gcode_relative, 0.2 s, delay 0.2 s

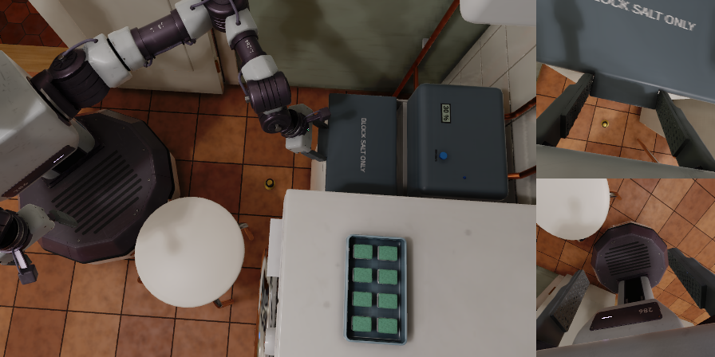R 307 -47 802, 0 0 -100, 0 -100 0, 104. L 482 581 576, 42 41 -81, 71 -71 0, 80. Camera 668 234 1709, -18 15 -97, 66 75 0

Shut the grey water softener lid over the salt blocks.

T1 G91 G1 X-0.2 Y-0.6 Z0.0
T2 G91 G1 X0.5 Y0.0 Z0.1 A0.0 B0.0 C0.0 S103.9
